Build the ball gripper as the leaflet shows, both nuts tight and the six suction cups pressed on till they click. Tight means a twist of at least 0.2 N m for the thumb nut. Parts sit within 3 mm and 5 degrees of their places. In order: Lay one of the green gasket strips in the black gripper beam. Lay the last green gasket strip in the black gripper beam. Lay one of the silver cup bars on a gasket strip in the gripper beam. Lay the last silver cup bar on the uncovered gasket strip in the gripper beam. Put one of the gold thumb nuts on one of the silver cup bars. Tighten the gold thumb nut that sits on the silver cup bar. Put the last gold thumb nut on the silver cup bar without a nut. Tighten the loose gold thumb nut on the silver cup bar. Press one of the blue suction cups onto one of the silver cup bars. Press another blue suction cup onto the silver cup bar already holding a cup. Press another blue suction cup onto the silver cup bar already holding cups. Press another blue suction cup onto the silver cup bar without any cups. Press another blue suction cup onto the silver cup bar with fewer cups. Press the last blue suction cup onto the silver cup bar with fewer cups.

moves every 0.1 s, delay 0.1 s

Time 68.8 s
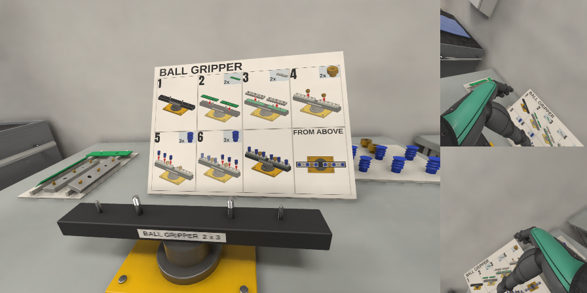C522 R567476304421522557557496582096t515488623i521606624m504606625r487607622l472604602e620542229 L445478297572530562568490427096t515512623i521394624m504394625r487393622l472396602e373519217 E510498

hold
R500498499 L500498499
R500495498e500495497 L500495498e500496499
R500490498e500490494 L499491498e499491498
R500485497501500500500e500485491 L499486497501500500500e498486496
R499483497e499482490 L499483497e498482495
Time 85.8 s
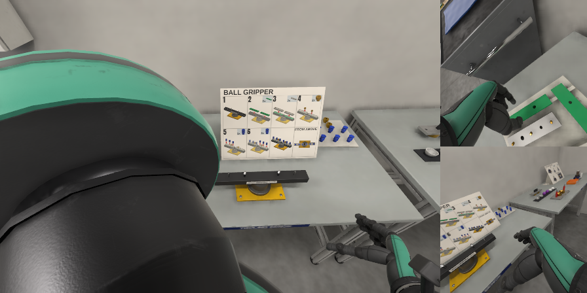C546 R575614289459564564584500554096t515488623i521606624m504606625r487607622l472604602e536607172 L423643399535594501594465503018t515476625i515430625m506456574r490460566l478461560e433585312 E558546

hold
hold
L504509502500499500500
L509518503
L511522503
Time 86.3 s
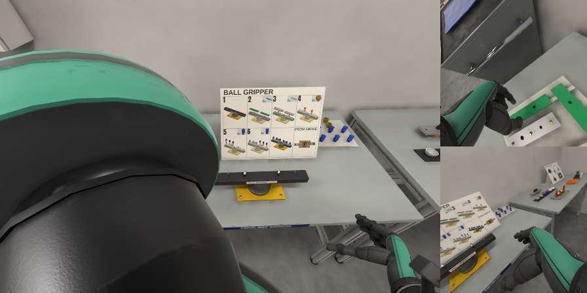C546 R575614289459564564584500554096t515488623i521606624m504606625r487607622l472604602e536607172 L424644399535594502594465503018t515476625i515430625m506456574r490460566l478461560e433585313 E558546

L508519502
L504511501
R500500500
hold
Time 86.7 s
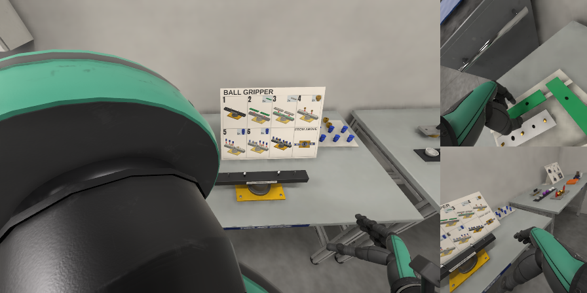C546 R575614289459564564584500554096t515488623i521606624m504606625r487607622l472604602e536607172 L427651400535594502594465503018t515476625i515430625m506456574r490460566l478461560e436587314 E558546

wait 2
L501500500
L501502500
L501502500
L501502500
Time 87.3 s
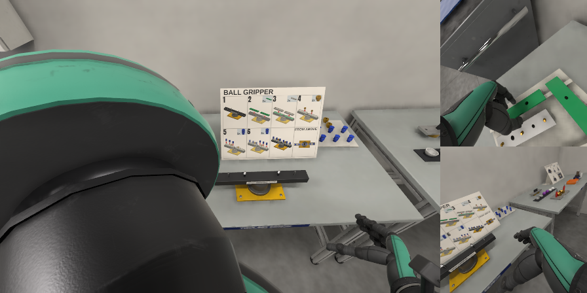C546 R575614289459564564584500554096t515488623i521606624m504606625r487607622l472604602e536607172 L427652400535594502594465503018t515476625i515430625m506456574r490460566l478461560e437587314 E558546

L501502500
L502503500
L501503500500501500500
L500500500500500500500
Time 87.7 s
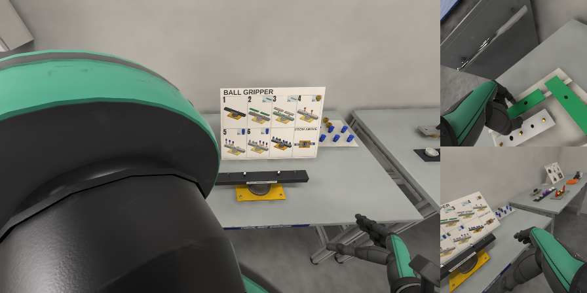C546 R575614289459564564584500554096t515488623i521606624m504606625r487607622l472604602e536607172 L427653400535594502594465503017t515476625i515431625m506456574r490460566l478461560e437587314 E558546

hold
hold
hold
hold
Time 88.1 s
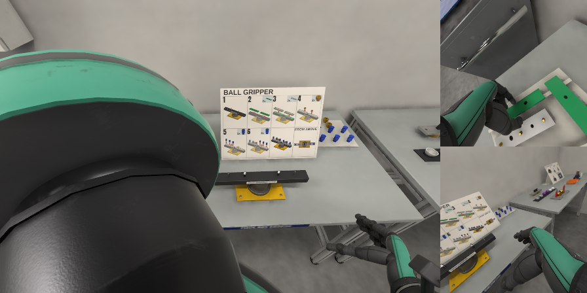C546 R575614289459564564584500554096t515488623i521606624m504606625r487607622l472604602e536607172 L427653400535594502594465503017t515476625i515431625m506456574r490460566l478461560e437587314 E558546

hold
Lt500495500i500504500
L500499500499501500500t500494500i500505500
Lt500494500i500505500
Lt500499500i500505500
L500501499t500499500i500501500
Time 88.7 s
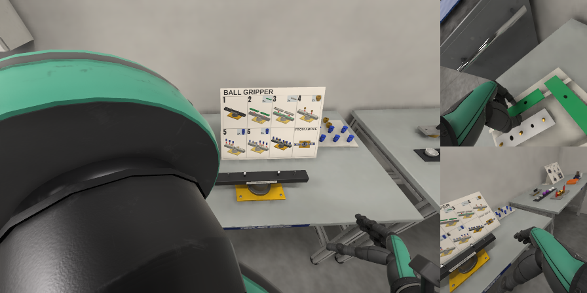C546 R575614289459564564584500554096t515488623i521606624m504606625r487607622l472604602e536607172 L427652400535594501594465503011t515472625i515435626m506457574r490460566l478461560e437587315 E558546

Lt501495498i501505498m500500499r500500499l500500499
Lt501491498i501507498m500500497r500500497l501500497
L501501500
Lm500500497r500500497l501499497
Lm500500497r500500497l501500498
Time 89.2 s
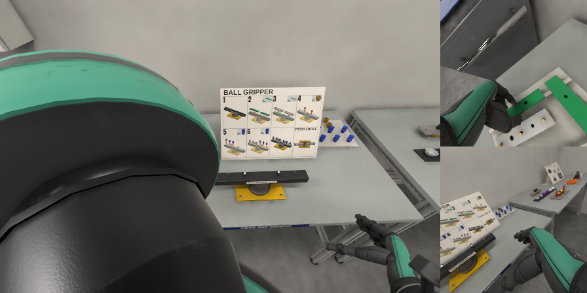C546 R575614289459564564584500554096t515488623i521606624m504606625r487607622l472604602e536607172 L427652400535594501594465503010t515471624i515435626m506456572r490460563l479461557e437587315 E558546

Li501508498m500500497l500500498
Lm500500497r500500497l500500498
hold
Lm500500497r500499498l500499498
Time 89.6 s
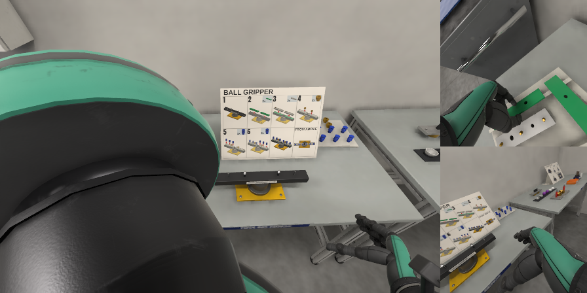C546 R575614289459564564584500554096t515488623i521606624m504606625r487607622l472604602e536607172 L427652400535594501594465503010t515471625i515435626m506456568r490460560l479460554e437587315 E558546

hold
L500500500
L500492500m500499498r499499499l500499499
L500480500
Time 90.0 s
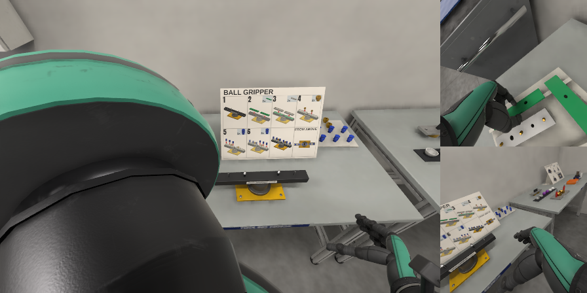C546 R575614289459564564584500554096t515488623i521606624m504606625r487607622l472604602e536607172 L427652400535594501594465503010t515470624i515435625m506456565r490459558l479459553e437587315 E558546

L504465498501505502500t500494499i500505499r500499499
L510454496501513505500t500497499
L517456491501518507500t499504501i499496501m500501509r500501507l501502507
L514473492500513505500t500500502i500500502m500501511r500502509
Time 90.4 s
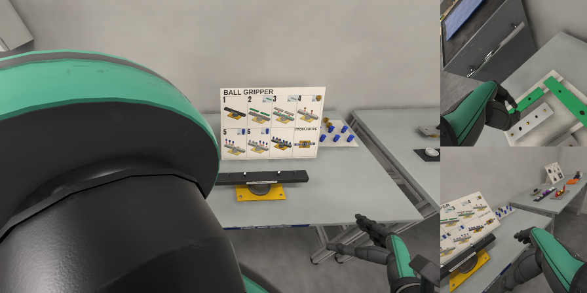C546 R575614289459564564584500554096t515488623i521606624m504606625r487607622l472604602e536607172 L430638398531595498595469492000t515462623i516443624m506455564r490458558l478459552e434586312 E558546

Lr500501507
Lt500496500i500503500
Lt500494500i501506500
Lt500494500
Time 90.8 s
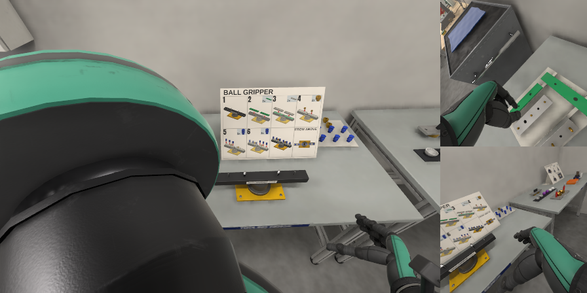C546 R575614289459564564584500554096t515488623i521606624m504606625r487607622l472604602e536607172 L432634397527596496595472485000t515462625i516443625m506456575r490460566l479461559e431586309 E558546

L500499500i501506500
L499500500t500498499i500503499
L493507501500496496500t500502499i500499499
L486516503499492492500t500509499i499491500
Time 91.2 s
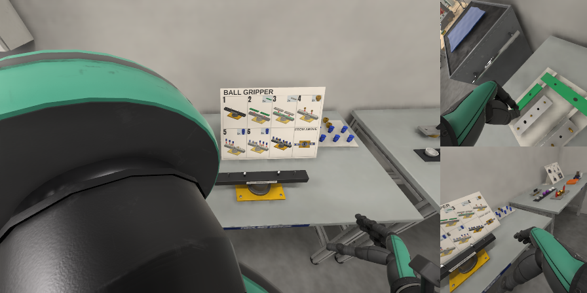C546 R575614289459564564584500554096t515488623i521606624m504606625r487607622l472604602e536607172 L432634397528596496595472485000t515460625i517448626m506456575r490460566l479461559e431586310 E558546

L481523504499488489500t500512500i498486501
L480524505500487488500t500512500i498483500
L486525504500490491500i499491499
L495523503500494495500i500497499
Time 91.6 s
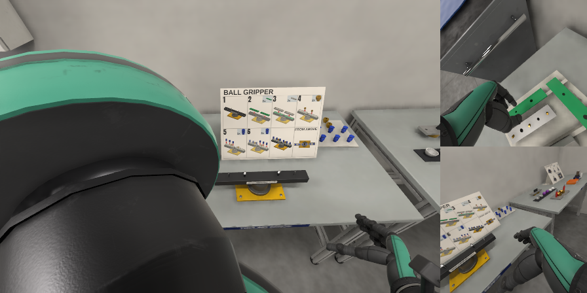C546 R575614289459564564584500554096t515488623i521606624m504606625r487607622l472604602e536607172 L425643399543590501590457500012t515472625i515433626m506456575r490460566l479461559e434586312 E558546

L503518501t500501500
L505513500
L504508500
hold
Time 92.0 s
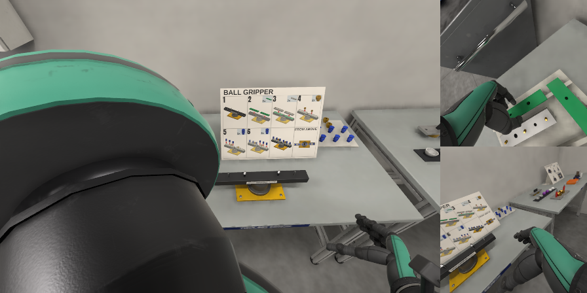C546 R575614289459564564584500554096t515488623i521606624m504606625r487607622l472604602e536607172 L426650399545589502589455503015t515474625i515433625m506456575r490460566l479461559e436587314 E558546

hold
hold
L500500500
L501502500
L501503501
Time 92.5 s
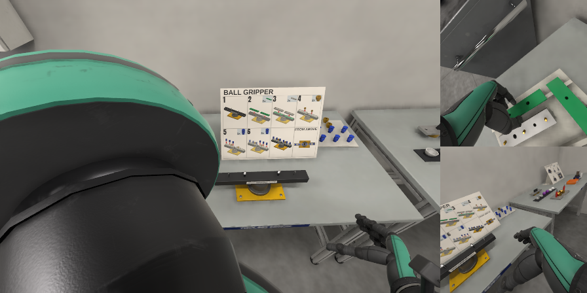C546 R575614289459564564584500554096t515488623i521606624m504606625r487607622l472604602e536607172 L426650399545589502589455503015t515474625i515433625m506456575r490460566l479461559e437587314 E558546

L501504501
L501503501
L502504500
L502503500
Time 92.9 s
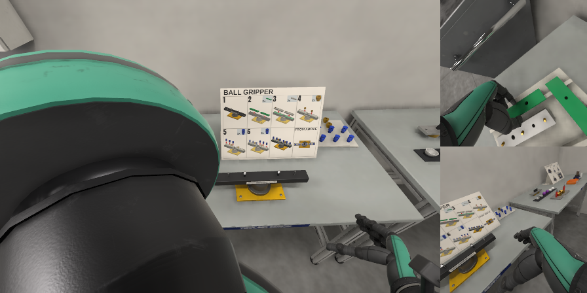C546 R575614289459564564584500554096t515488623i521606624m504606625r487607622l472604602e536607172 L426652400545589502589455503015t515474625i515433625m506456575r490460566l479461559e437587314 E558546

hold
L500499500
hold
Li499499500
hold
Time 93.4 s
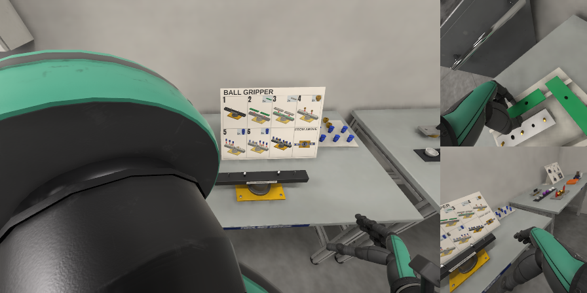C546 R575614289459564564584500554096t515488623i521606624m504606625r487607622l472604602e536607172 L427652400545589502589455503014t515474625i515433625m506456575r490460566l479461559e438587315 E558546

hold
Li500499500
Lt500494500i500504500
hold
Lt500494500i500505500
L500500499t500500499i501506500
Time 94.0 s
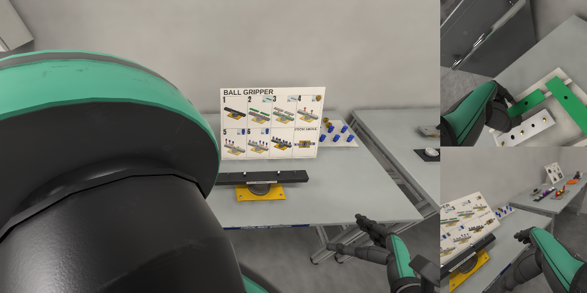C546 R575614289459564564584500554096t515488623i521606624m504606625r487607622l472604602e536607172 L427652400545589502589455503011t515471625i515434626m507456575r490460566l479461559e438587315 E558546

Lt501495499i501504499m500500499
Lt501491497i501508497m500500497r500500498l500500498
Lt501489498r500500497
Li501508498m500500497l500500497
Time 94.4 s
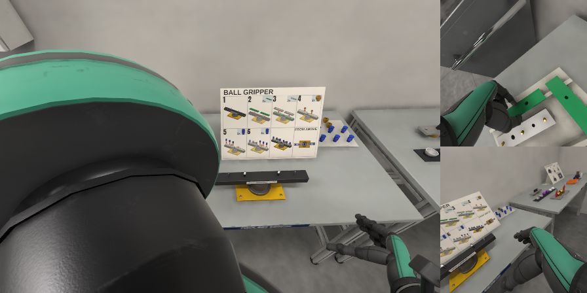C546 R575614289459564564584500554096t515488623i521606624m504606625r487607622l472604602e536607172 L427652400545589502589455503010t515471625i515435625m507456573r490460565l479461558e437587314 E558546

Lt500491498m500500497r500500497
L500500500m500500497r500500497l501500498
L500500500m500500497r500500497l501499498
L500499500
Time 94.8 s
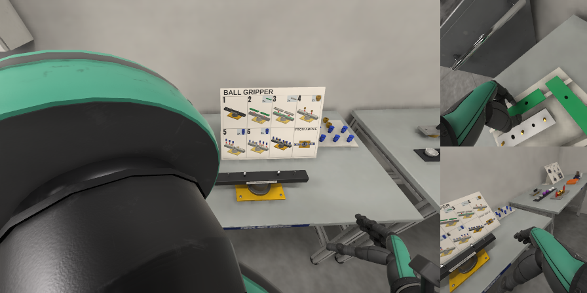C546 R575614289459564564584500554096t515488623i521606624m504606625r487607622l472604602e536607172 L427652400545589502589455503010t515470625i515435626m507456569r490460561l479461555e437587314 E558546

L500497500m500500497r500499498l500500498
L500496500
L500495500m500500497r499499498l500499498
L500494500
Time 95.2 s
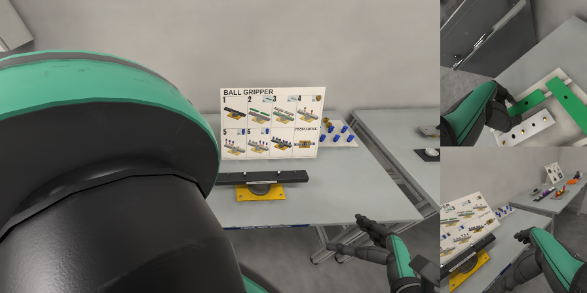C546 R575614289459564564584500554096t515488623i521606624m504606625r487607622l472604602e536607172 L427651400545589502589455503010t515470625i515434626m507456566r490459559l479460553e437587314 E558546

hold
hold
hold
L500487500
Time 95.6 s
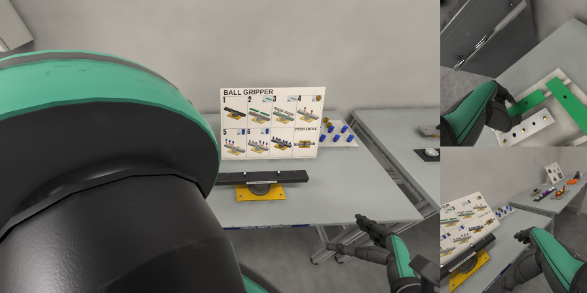C546 R575614289459564564584500554096t515488623i521606624m504606625r487607622l472604602e536607172 L427650400545589502589455503010t515470625i515434626m507456565r490459558l479459552e437587314 E558546

L501474500500501501500
L506460497501508503500
L514455493501515506500
L525456486501521508500
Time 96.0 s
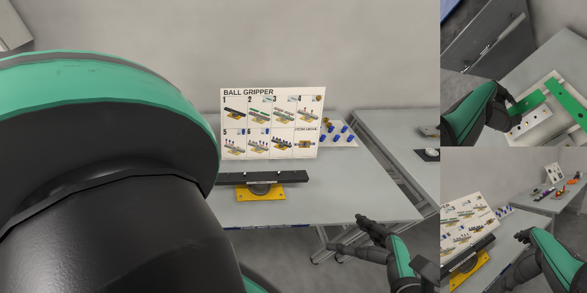C546 R575614289459564564584500554096t515488623i521606624m504606625r487607622l472604602e536607172 L428639399542591500591458497010t515470625i515434626m507456565r490459558l479459552e435587312 E558546

L536463480501523508500
L544474475502524508500e488503479
L549484472503524508500
L551493471504524508500
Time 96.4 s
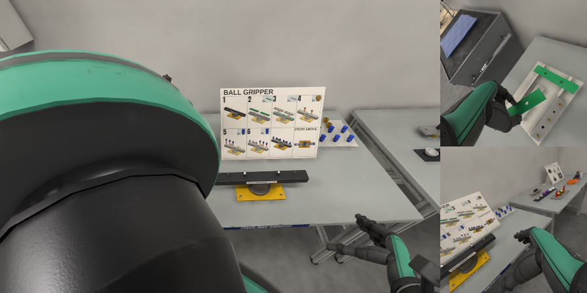C546 R575614289459564564584500554096t515488623i521606624m504606625r487607622l472604602e536607172 L442626390529595492590470467010t515470625i515434626m507456565r490459558l479459552e430587305 E558546

L552497470504524508500
L552500470504524507500e492499485
L552500470505524506500
L552500470506524506500
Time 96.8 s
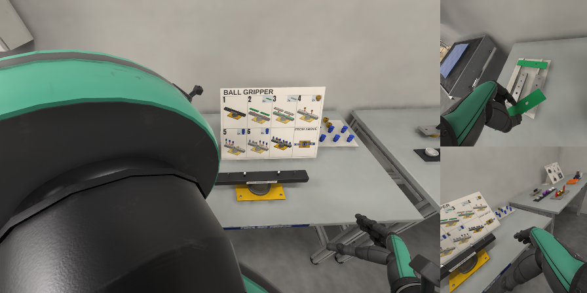C546 R575614289459564564584500554096t515488623i521606624m504606625r487607622l472604602e536607172 L462625378515598491577482438010t515470625i515434626m507456565r490459558l479459552e427589298 E558546

L552500469507524505500
L551499469507524505500e494494500
L551499469507524504500e495493506
L551500470508524504500e497494510
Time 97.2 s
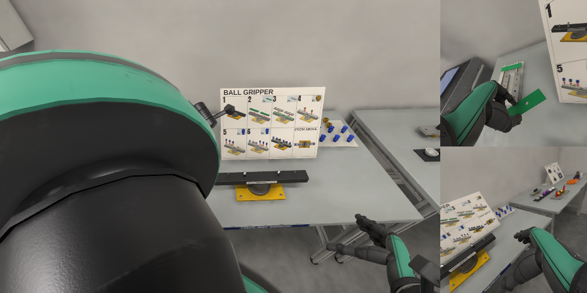C546 R575615289459564564584500554096t515488623i521606624m504606625r487607622l472604602e536607172 L482625366504600497553495415010t515470625i515434626m507456565r490459558l479459552e425587296 E558546

L550500470508524503500e501496512
L547499472508522502500e503497514
L543499474507520501500e505498515
L537501477506517500500e507500513
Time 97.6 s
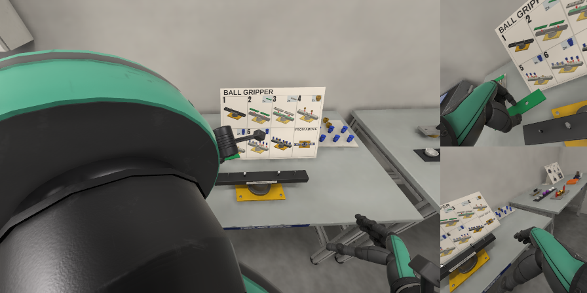C546 R575615289459564564584500554096t515488623i521606624m504606625r487607622l472604602e536607172 L502625354501600508524507403010t515470625i515434626m507456565r490459558l479459552e425585301 E558546

L531502481505514500500e507502510
L523505486504512499500e505500507
L517506490503509499500
L509505494502505500500
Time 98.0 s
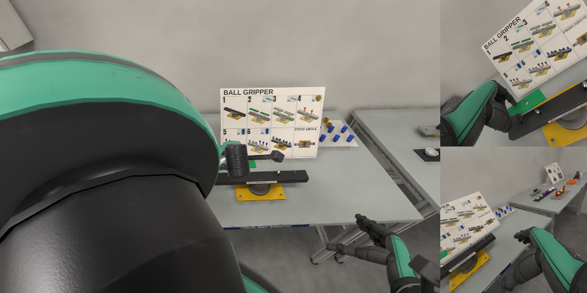C546 R575615289459564564584500554096t515488623i521606624m504606625r487607622l472604602e536607172 L513626347502599514505514401010t515470625i515434626m507456565r490459558l479459552e428585305 E558546

hold
hold
hold
L499501499500500499500
L500503498
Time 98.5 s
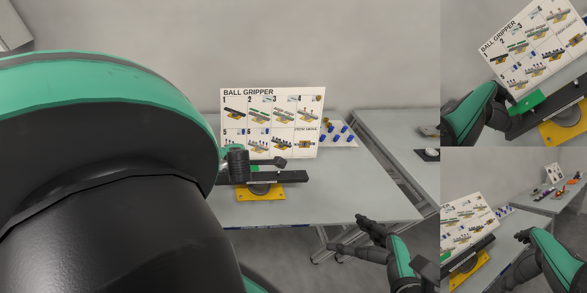C546 R575614289459564564584500554096t515488623i521606624m504606625r487607622l472604602e536607172 L515627346503599516502516401010t515470625i515434626m507456565r490459558l479459552e428586306 E558546

L500504497
L500504496
L499505497
L500505498
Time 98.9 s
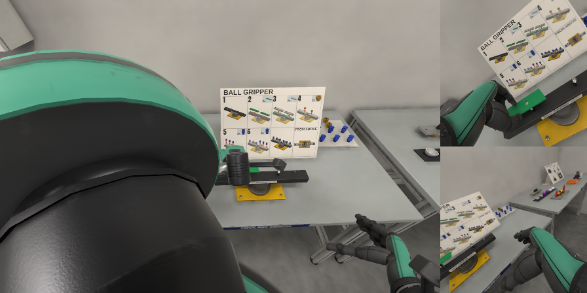C546 R575614289459564564584500554096t515488623i521606624m504606625r487607622l472604602e536607172 L515628345504599516502516401010t515470625i515434626m507456565r490459558l479459552e428586305 E558546

L500506499
L500505499
L500506500
L500505500
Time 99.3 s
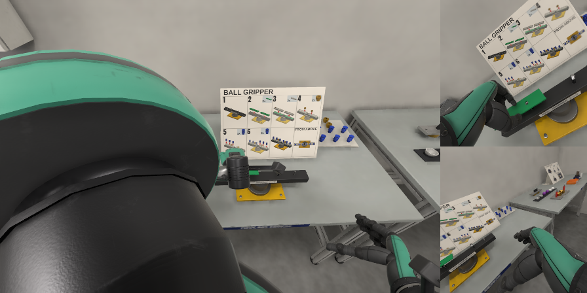C546 R575614289459564564584500554096t515488623i521606624m504606625r487607622l472604602e536607172 L515630345504599516502516401010t515470625i515434626m507456565r490459558l479459552e428586304 E558546

L500505500
L500506500
L500506500
L500506500
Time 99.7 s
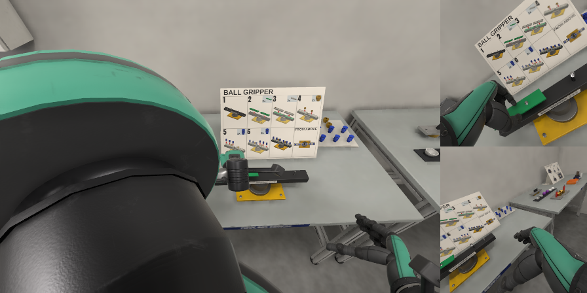C546 R575614289459564564584500554096t515488623i521606624m504606625r487607622l472604602e536607172 L514633345504599516502516401010t515470625i515434626m507456565r490459558l479459552e428586304 E558546

L500505499t501493498i501510497r500499499
L500505499
L500505500
L500506500t500491498i501509498
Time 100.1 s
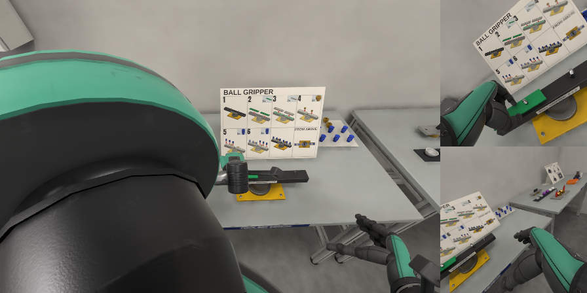C546 R575614289459564564584500554096t515488623i521606624m504606625r487607622l472604602e536607172 L514635345504599516502516401010t516470624i515435626m507456565r490458557l479459552e428587303 E558546

L500505500
hold
hold
hold
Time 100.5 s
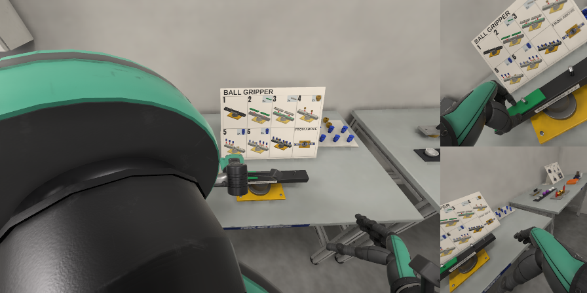C546 R575614289459564564584500554096t515488623i521606624m504606625r487607622l472604602e536607172 L514637345504599516502516401009t516470624i515434626m507456565r490458557l479459552e428587303 E558546

Lt500496499i501505499
L500500500501501500500t500501500i500501500
Li500499500
Lt500502500i500498500
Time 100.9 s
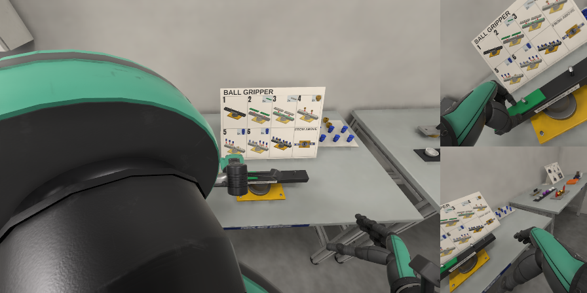C546 R575614289459564564584500554096t515488623i521606624m504606625r487607622l472604602e536607172 L515637345504599516502516401010t516470625i515434626m507456565r490458557l479459552e428587303 E558546

Lt500502500i500497500
Lt500503500i500497500
Lt500508500i500493500m500501503r500501502l500501502
Lt500508500m500500506r500501504l500501504
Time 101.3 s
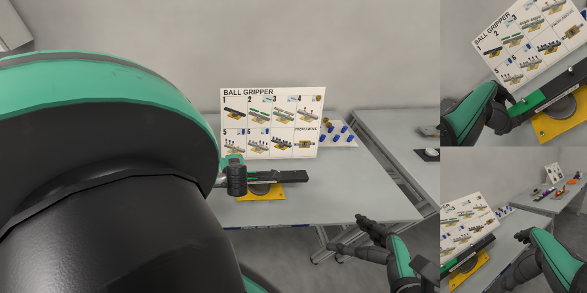C546 R575614289459564564584500554096t515488623i521606624m504606625r487607622l472604602e536607172 L515637345504599516502516401014t516473625i515431626m507456565r490458557l479459552e428587303 E558546

Lm500500506l500501503
Lm499500506
Lr500500502l500500502
L500497500
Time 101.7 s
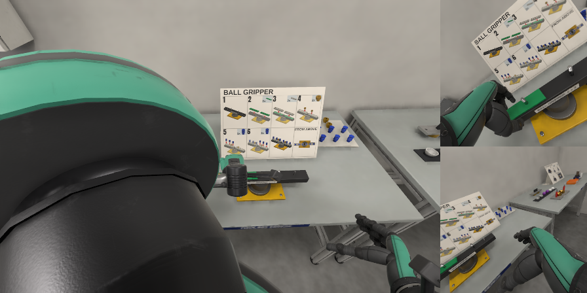C546 R575614289459564564584500554096t515488623i521606624m504606625r487607622l472604602e536607172 L514637345504599516502516401024t515480625i515425626m507457571r490459561l478460555e428587303 E558546

L500490500i500501499m500500501r500500502
L500484500r500500502l500500502e498496505
L500481500r500500502e498495506
L500483500r500500502l501500501e499497505
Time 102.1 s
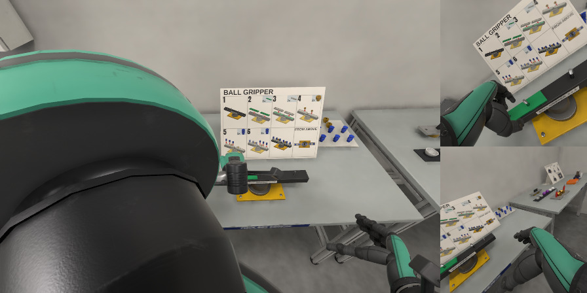C546 R575614289459564564584500554096t515488623i521606624m504606625r487607622l472604602e536607172 L514634345504599516502516401024t515481625i515426625m506457574r490459563l478460557e428586304 E558546

Ll501500501
L500497500r500501501
Ll500501501
hold
hold
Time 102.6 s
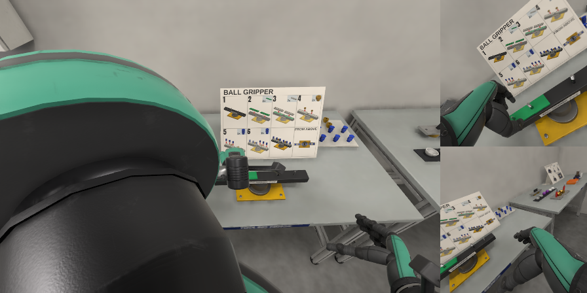C546 R575614289459564564584500554096t515488623i521606624m504606625r487607622l472604602e536607172 L514630345504599516502516401024t515481625i515426625m506457574r490460566l479460559e427585305 E558546

Lt500502500i500496501m500500503
Lt499511501i501488502m499499516
Lt499522501i503480502m498482539
Lt500526499i507475498m498449546
Lt501521497i505483497m500445533
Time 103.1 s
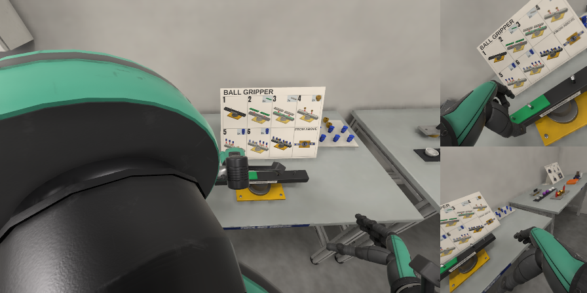C546 R575614289459564564584500554096t515488623i521606624m504606625r487607622l472604602e536607172 L514630345504599516502516401053t514497626i517408628m505449604r490460566l478461560e427585305 E558546

Li505490497m502457511
Lm502479500
hold
L499499501t500499501i501499500m500501500
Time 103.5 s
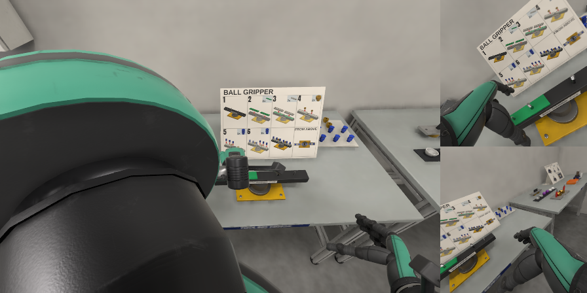C546 R575614289459564564584500554096t515488623i521606624m504606625r487607622l472604602e536607172 L514630345504599516502516401096t515512623i523398625m506395625r490460566l478461560e427585305 E558546

L495494506498498500500t500493501i501505500m500510500
L488488513497496500500t500487501i501510500m500512500
L478488524496493501500t500486501i500510500m500512500
L469492534496492501500i500510500m500512500e487488498
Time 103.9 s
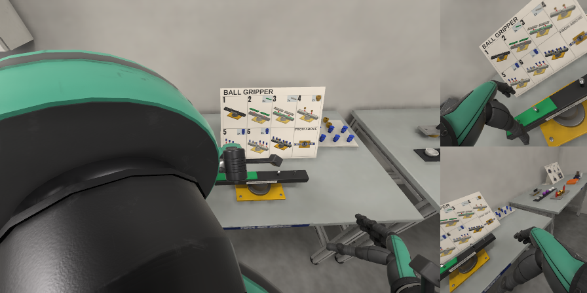C546 R575614289459564564584500554096t515488623i521606624m504606625r487607622l472604602e536607172 L511627348503599514505514401084t515504624i524406626m506405625r490460566l478461560e426585305 E558546

L463497541496491501500i500511500m500512500e486488496
L461499544497492501500t499497498i500510499m500512500e487489495
L460500544498492501500t499492500i500510500m500511500e490492495
L460499544498493501500t500488500i500505500m500505500e492493496
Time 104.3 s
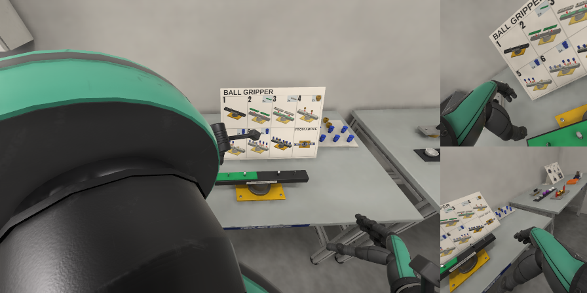C546 R575614289459564564584500554096t515488623i521606624m504606625r487607622l472604602e536607172 L497626364501600509516508402060t515495624i524419625m506420625r490460566l478461560e421580303 E558546

L460500544498495500500t500488500i500505500m500504500e493493498
L460499544499496500500t500499500i500502500e495493500
L460500544499497500500t500497499i500505499m500505499r500500498l501500498e496493503
L461499544t500498500i500502500m501500500r500500501l501500500e497493505
